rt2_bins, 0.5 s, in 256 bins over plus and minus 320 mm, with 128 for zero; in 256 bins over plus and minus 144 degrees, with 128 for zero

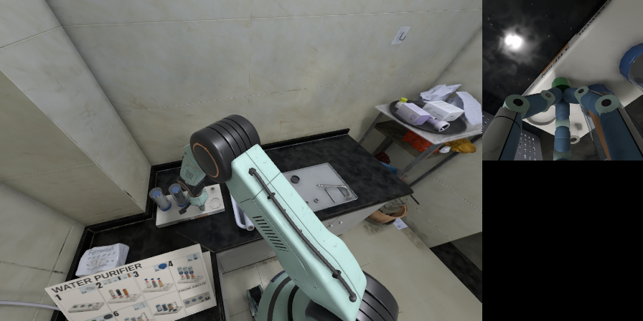R 461 277 88, 10 2 -99, 97 21 10, 3, tips 0 -9 147, 8 5 146, -8 4 146. Base. Head -16 48. Camera 46 188 827, 65 -18 -74, -27 -96 0

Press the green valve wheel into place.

0 128 128 119 128 128 128 247 128 128 128 128 128 128 128 128 128 128 128 128 128 128
